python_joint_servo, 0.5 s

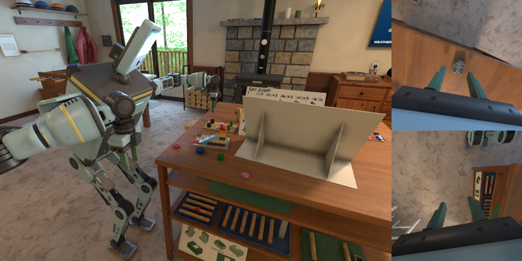R joints 137 65 -84 127 -74 101 -127, 400 -285 150, 0 1 -100, -18 98 1, 50. L joints 122 95 -89 80 90 -91 -9, 365 696 44, -1 0 -100, -11 99 0, 50. Torso joints 317. Base. Camera 839 -710 540, -37 82 -43, 91 41 0
right.servo_j([2.382, 1.138, -1.469, 2.213, -1.295, 1.755, -2.215])
right.gripper.move(0.050)
left.servo_j([2.134, 1.660, -1.553, 1.395, 1.564, -1.590, -0.158])
left.gripper.move(0.050)
torso.move(0.317)
base.move(0.000, 0.000, 0.000)

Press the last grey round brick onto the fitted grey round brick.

left.servo_j([2.109, 1.680, -1.577, 1.405, 1.582, -1.531, -0.133])
